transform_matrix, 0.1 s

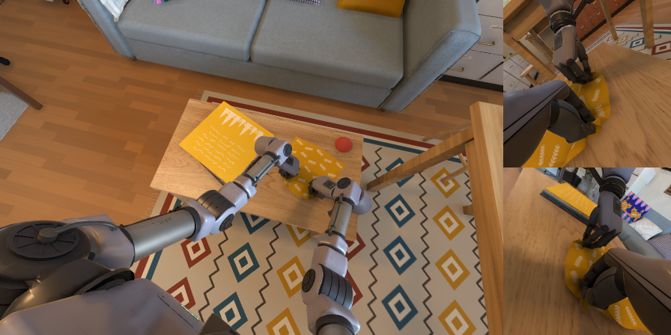R 537 -67 434, -3 3 -100, 34 94 2, 0, tips 15 45 121, 21 54 124, 5 55 124, -11 51 122, -29 52 110. L 538 68 436, -2 -3 -100, -34 94 -2, 0, tips 14 -36 125, 21 -50 125, 5 -48 126, -11 -47 122, -28 -48 109. Base. Camera 207 31 1299, 30 20 -93, 56 -83 0
right matrix: -0.939 0.344 -0.025 0.537 0.343 0.939 0.028 -0.067 0.033 0.018 -0.999 0.434; gripper: 0.000; thumb: 0.015 0.045 0.121; index: 0.021 0.054 0.124; middle: 0.005 0.055 0.124; ring: -0.011 0.051 0.122; little: -0.029 0.052 0.110
left matrix: -0.939 -0.344 -0.024 0.538 -0.343 0.939 -0.027 0.068 0.032 -0.017 -0.999 0.436; gripper: 0.000; thumb: 0.014 -0.036 0.125; index: 0.021 -0.050 0.125; middle: 0.005 -0.048 0.126; ring: -0.011 -0.047 0.122; little: -0.028 -0.048 0.109
base: 0.000 0.000 0.000

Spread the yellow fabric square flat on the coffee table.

right matrix: -0.938 0.345 -0.026 0.536 0.344 0.939 0.027 -0.069 0.034 0.017 -0.999 0.431; thumb: 0.016 0.051 0.119; index: 0.021 0.049 0.122; middle: 0.005 0.053 0.123; ring: -0.011 0.052 0.122; little: -0.030 0.054 0.110
left matrix: -0.939 -0.344 -0.028 0.536 -0.343 0.939 -0.028 0.069 0.036 -0.017 -0.999 0.433; thumb: 0.017 -0.054 0.118; index: 0.020 -0.039 0.121; middle: 0.005 -0.043 0.123; ring: -0.010 -0.048 0.122; little: -0.029 -0.050 0.110
